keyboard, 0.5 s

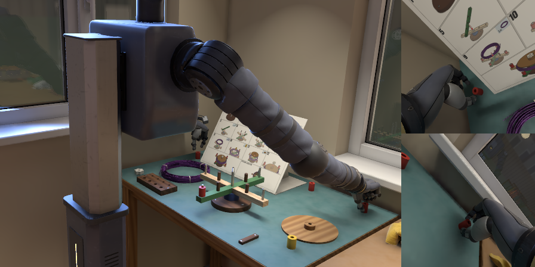R 579 632 1366, 34 92 19, 57 -36 74, 12, tips 15 27 125, 16 64 126, 7 43 74, -10 40 66, -21 39 59. L 13 599 1844, -10 99 10, -67 0 -74, 19, tips 15 -23 125, 15 -71 126, 6 -43 75, -10 -40 66, -21 -39 59. Base. Camera 658, 1 28 96, 100 -4 0

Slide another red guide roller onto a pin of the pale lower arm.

R> x12 thumb 1 9 -3 index 1 -8 -2 middle 1 0 -3 ring 0 0 -3 little 0 0 -1
